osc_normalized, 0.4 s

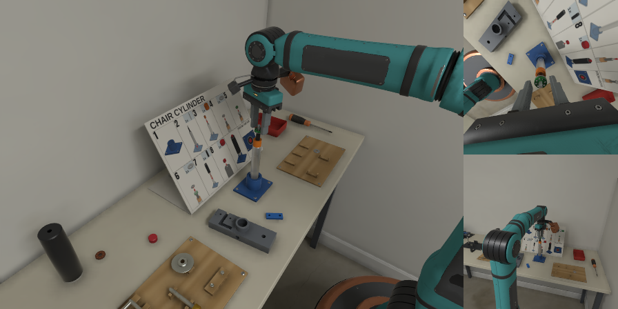R 603 132 1019, 0 0 -100, 100 -5 0, 35. Base. Camera 94 648 1455, 62 -51 -60, -62 -79 3

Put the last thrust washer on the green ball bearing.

[0.001, -0.114, 0.263, -0.002, 0.003, -0.007, 0.36, 0.000, 0.000, 0.000]
